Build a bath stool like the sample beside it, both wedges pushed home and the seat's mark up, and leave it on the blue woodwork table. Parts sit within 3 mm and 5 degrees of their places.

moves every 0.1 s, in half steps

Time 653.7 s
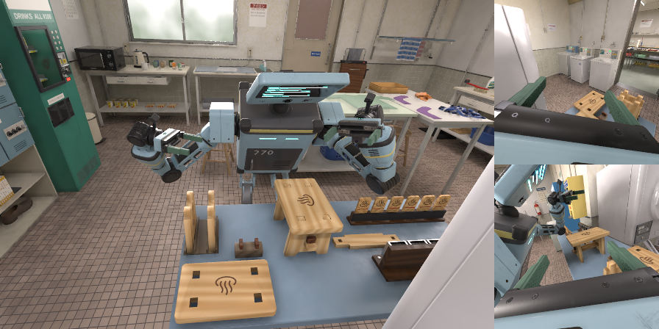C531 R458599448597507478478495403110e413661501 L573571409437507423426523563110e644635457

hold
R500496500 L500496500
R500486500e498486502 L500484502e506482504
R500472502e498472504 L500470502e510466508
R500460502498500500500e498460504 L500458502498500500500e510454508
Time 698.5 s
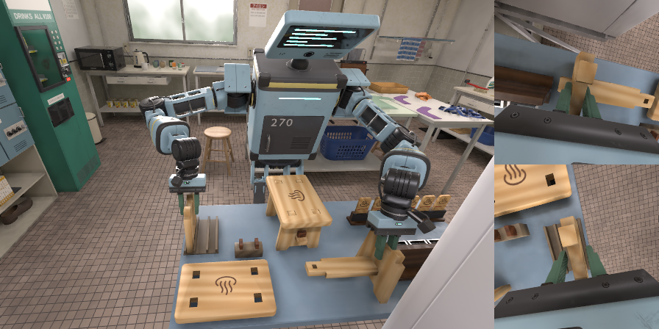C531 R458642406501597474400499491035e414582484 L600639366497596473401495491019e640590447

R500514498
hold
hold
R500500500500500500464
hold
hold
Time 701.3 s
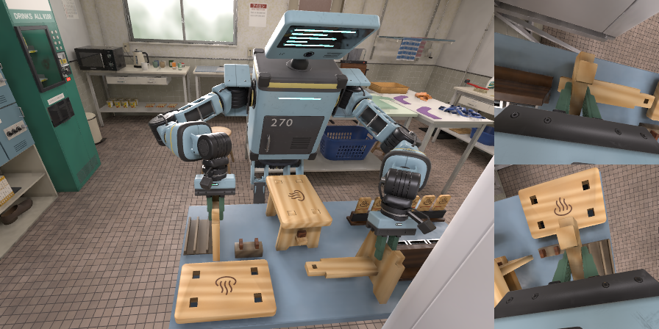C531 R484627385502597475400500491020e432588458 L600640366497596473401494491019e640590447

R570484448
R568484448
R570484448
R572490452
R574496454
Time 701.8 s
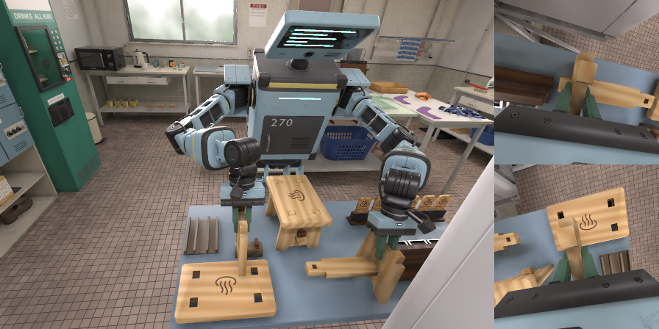C531 R503624371502597475400500491020e451588442 L600640366497596473401494491019e640590447

R574502458498500498500
R576508462
R578516468
R580522474
R578528480
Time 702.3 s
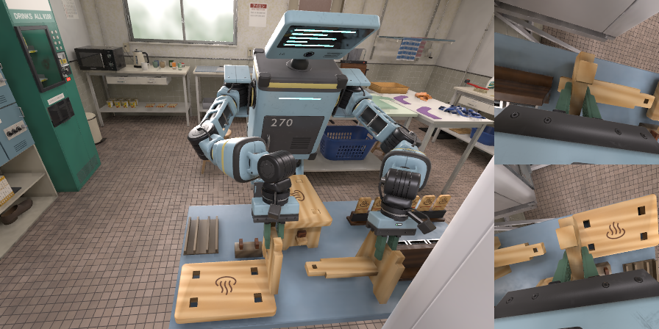C531 R524628362503597475400500491020e471588434 L600640366497596473401494491019e640590447

R578534484
R576538488
R570538490
R556530494
R538520496
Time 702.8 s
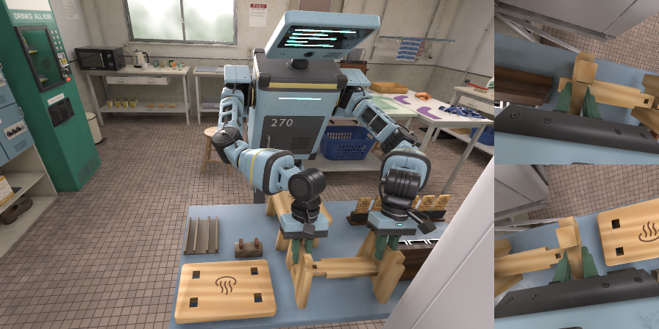C531 R542638359503597475400500491020e490589432 L600640365497596473401494491019e640590447

R518510498
hold
L500498502
hold
hold
hold
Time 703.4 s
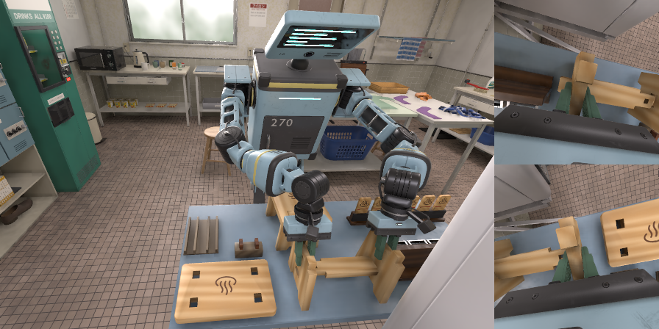C531 R543639359503597475400500491020e493589432 L600640366497596473401494491019e640590447

R502498502 L500498500
R504496504
R506496506498500500500
R506496506498500502500
R506498504 L498498500
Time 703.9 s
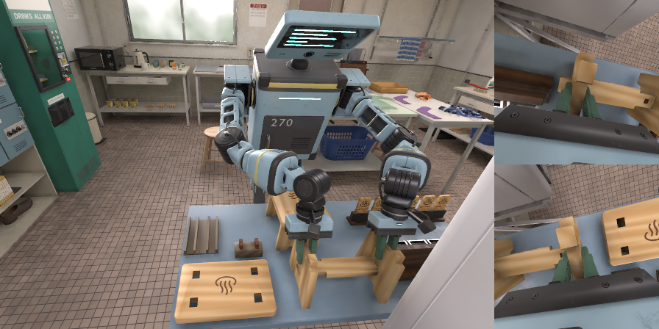C531 R545638360502597474400500491020e493589432 L600640366497596473401494491019e640590447

R510496502 L494498500
R510498502 L490498500
R510498502 L486498500
R510498502 L486498500
R512498502 L488498498
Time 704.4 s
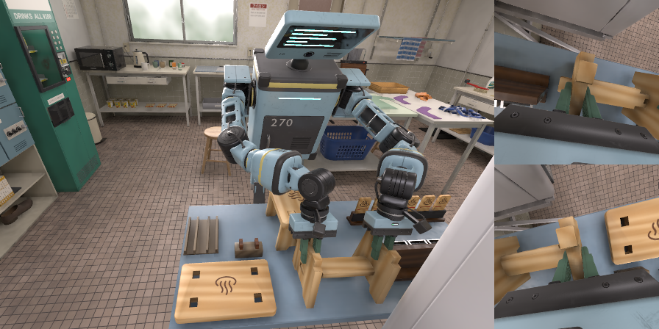C531 R547638360502597474400499491020e495589432 L597639365497596473401494491019e639590447

R512500500 L490498498
R512500500 L488498500
R512498502 L488498500
R512498502 L488498500
R512498502 L490498500
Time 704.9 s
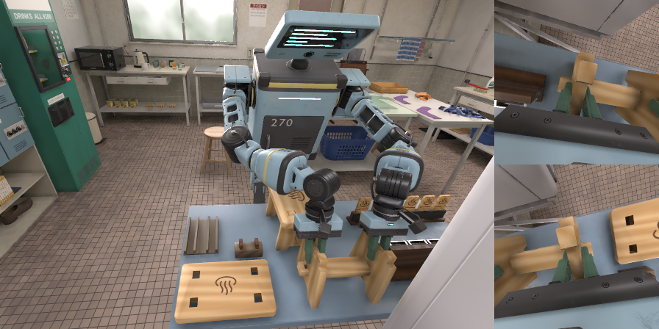C531 R551638360502597474400499491020e498588432 L594640365497596473401494491019e636590446

L492498500
hold
R502498500
hold
hold
R504502502 L498500500500502500500
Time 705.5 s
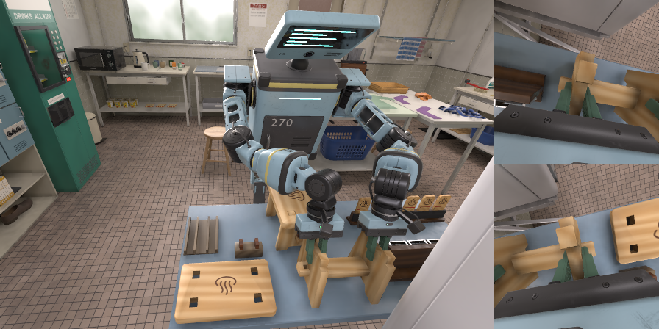C531 R551638360501597474400499491020e499588432 L594640365497596473401495491019e635590446

R504506502500500498500 L498504502500502498500
R504510502 L496508502500500496500
R504510502 L496510502500500496500
R506510502500500496500 L496508502
R506510502 L498508502502500500500
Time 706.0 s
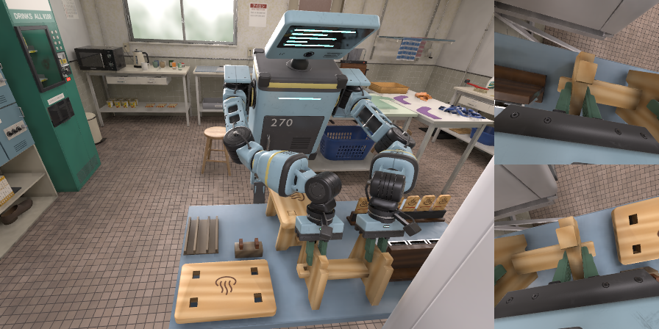C531 R551641360502597474400499491020e499589433 L594642365501596473400499491019e634590446

R506510502 L496510502
R504510502 L496510500
R504510502 L496510500
R504510502 L496510502
R504510502502500498500 L496510502
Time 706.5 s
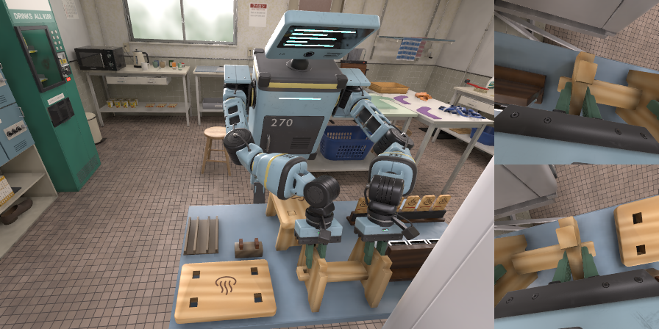C531 R552644361502596474400500491020e499591433 L594645365502597474400500491019e633591446

R504510502 L496510502
R504512502 L496510500
R500500500500500500500 L500498500500500500500
R502498502 L498498500
R502498500
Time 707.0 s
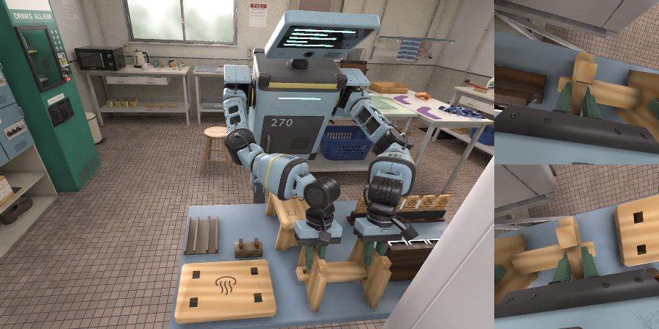C531 R552644361502597475400500492020e500591433 L594645365502597475400500491019e633591446

hold
hold
R502498500500500498500
R502500502500500498524 L498500500500500502524
R504500502 L496500502
hold
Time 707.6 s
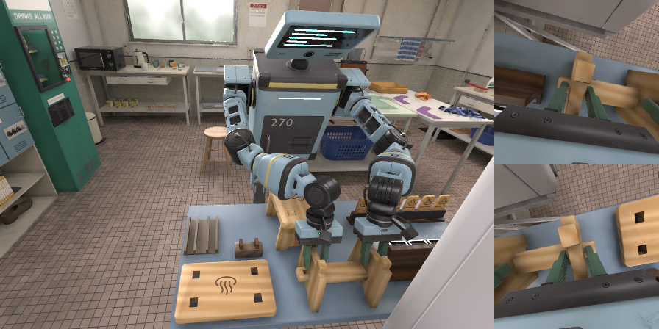C531 R552644361502597474400500491042e500591433 L594645365502597474400499491042e633591446

hold
hold
R500488500 L500490500
R500472502 L500472500
R498450502 L502450502
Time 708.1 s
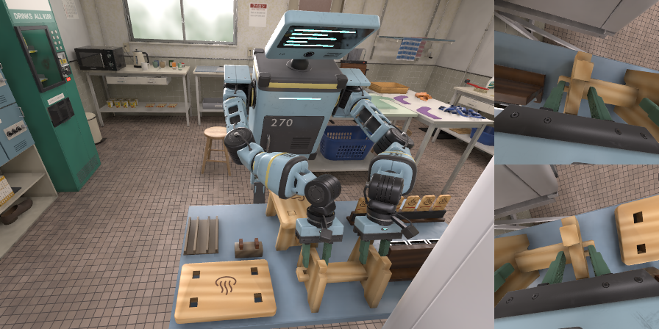C531 R552642361502597475400500491044e500590433 L594642365501597474400499491043e633590445

R498436502 L502434504
R498428502 L502426504
R498426504 L500426504
R498440504 L500442502
R500458502 L498456502
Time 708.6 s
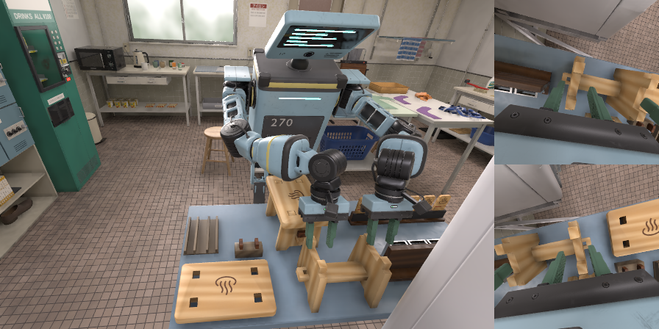C531 R552624362503597474400500491044e497582431 L594624366501597474400499491043e635582444

R500478500 L500478502
R500490500 L500490500
hold
hold
hold
B501496500
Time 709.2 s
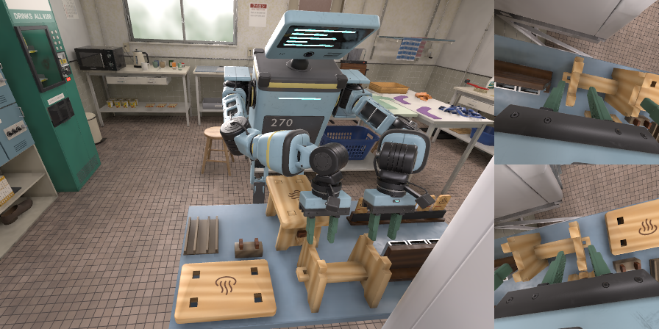C531 R552621362503597475400500491044e497580431 L594621367501597474400499491043e635580444

B503491500
B504485500
B505479500
B507474500
B508471500
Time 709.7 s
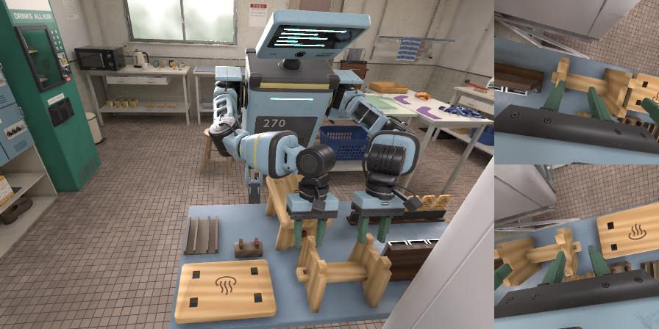C531 R542621358503597475400500491044e489580427 L584621363501597474400499491043e627580441

B509468500
B509466500
B510464500
B510464500
B509464500
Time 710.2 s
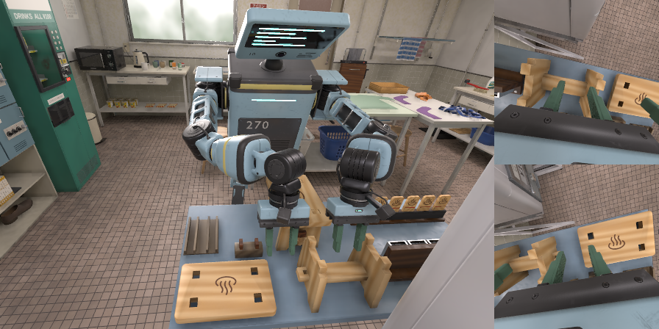C531 R523621351503597475400501491044e471580421 L565621356502597474400499491043e609580434

B509466499
B509468499
B508472500
B506476500
B505480500
